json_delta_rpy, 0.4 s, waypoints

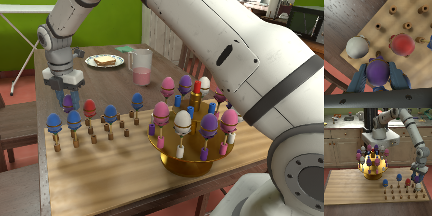R 735 -35 141, 4 -8 -100, -90 -43 0, 40. Base. Camera 77 297 535, 55 -68 -49, -75 -66 7

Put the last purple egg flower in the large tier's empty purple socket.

{"arm": {"position": {"x": -40.8, "y": -13.8, "z": 65.8}, "rotation": {"roll": -0.1, "pitch": 0.0, "yaw": 0.0}, "grip": 0.32}, "base": {"forward": 0.2, "left": 0.0, "turn_left": 0.0}}
